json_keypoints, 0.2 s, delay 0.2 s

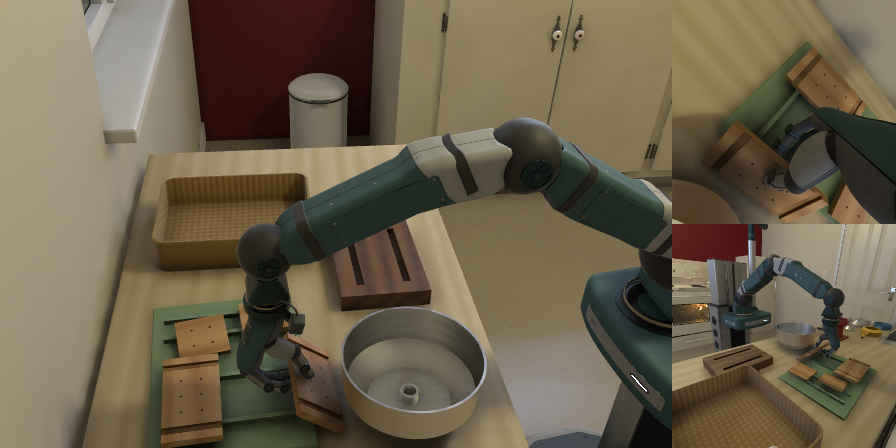R 651 -31 43, -58 4 -81, 81 -6 -58, 10, tips 16 22 125, 24 46 119, 5 47 116. Base. Camera 774 697 853, -20 -79 -58, -97 24 1
{"arm": {"points": [720.5, -35.5, 140.6, 638.9, -29.6, 51.6, 663.1, -31.4, 34.3], "thumb": [15.7, 21.7, 125.4], "index": [23.7, 45.9, 119.0], "middle": [4.5, 47.1, 115.5]}, "base": [0.0, 0.0, 0.000]}

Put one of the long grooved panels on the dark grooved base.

{"arm": {"points": [713.1, -34.9, 160.3, 636.1, -29.4, 67.9, 652.5, -30.6, 56.4], "thumb": [15.6, 30.4, 124.2], "index": [20.4, 40.8, 116.9], "middle": [4.1, 36.9, 111.0]}}
